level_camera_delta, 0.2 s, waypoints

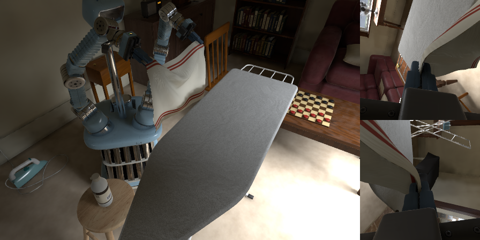R -123 385 779, 74 39 -55, 40 -91 -10, 6. L 97 446 1105, 71 53 -47, -54 83 12, 6. Camera 1521, 0 65 76, 100 0 0

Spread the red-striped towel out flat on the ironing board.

R507524507515501499494 L519475532515502496494
